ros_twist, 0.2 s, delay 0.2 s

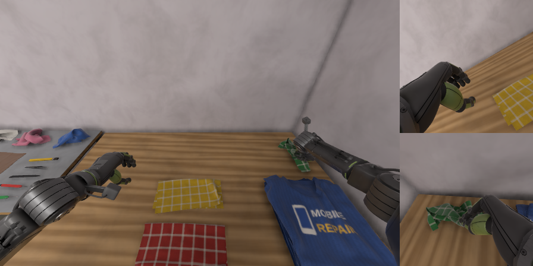R 690 -499 874, 65 6 -76, -13 -98 -18, 0, tips 16 48 123, 23 51 126, 7 52 126, -13 47 122, -28 49 109. L 442 232 1003, 41 -16 -90, -91 1 -42, 34, tips 15 -22 124, 21 -71 126, 4 -71 125, -13 -72 122, -28 -74 109. Base. Head 0 36. Camera 110 -1 1405, 81 0 -59, 0 -100 0

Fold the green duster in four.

right_twist: {linear: {x: 0.001, y: 0.060, z: 0.109}, angular: {x: -0.33, y: 0.15, z: 0.43}}
right_gripper: {position: 0.000}
right_thumb: {thumb_x: 0.000, thumb_y: 0.000, thumb_z: 0.000}
right_index: {index_x: 0.000, index_y: 0.000, index_z: 0.000}
right_middle: {middle_x: 0.000, middle_y: 0.000, middle_z: 0.000}
right_ring: {ring_x: 0.000, ring_y: 0.000, ring_z: 0.000}
right_little: {little_x: 0.000, little_y: 0.000, little_z: 0.000}
left_twist: {linear: {x: 0.001, y: -0.003, z: 0.005}, angular: {x: -0.13, y: 0.01, z: -0.04}}
left_gripper: {position: 0.034}
left_thumb: {thumb_x: 0.000, thumb_y: 0.000, thumb_z: 0.000}
left_index: {index_x: 0.000, index_y: 0.000, index_z: 0.000}
left_middle: {middle_x: 0.000, middle_y: 0.000, middle_z: 0.000}
left_ring: {ring_x: 0.000, ring_y: 0.000, ring_z: 0.000}
left_little: {little_x: 0.000, little_y: 0.000, little_z: 0.000}
cmd_vel: {linear: {x: 0.000, y: 0.000}, angular: {z: 0.00}}
head: {pan: 0.00, tilt: 0.00}
